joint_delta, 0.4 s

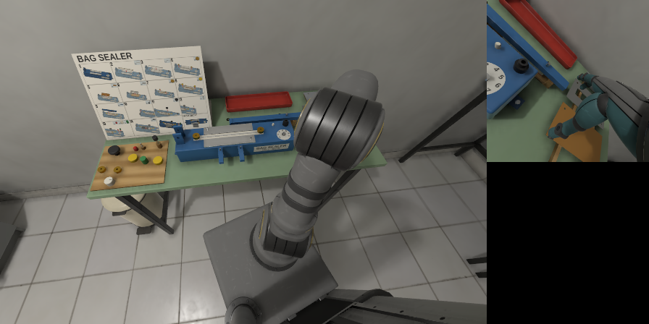R joints 37 8 -21 110 32 41 -56, 344 -315 879, -9 4 -99, 93 -36 -10, 81, tips 11 6 106, 22 118 84, 3 111 91. Torso joints 415. Base. Head -25 57. Camera 3 129 1374, 49 -23 -84, -42 -91 0

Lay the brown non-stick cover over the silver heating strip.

R650708524306588599296500t500500500i500499500m500500500 B500500500
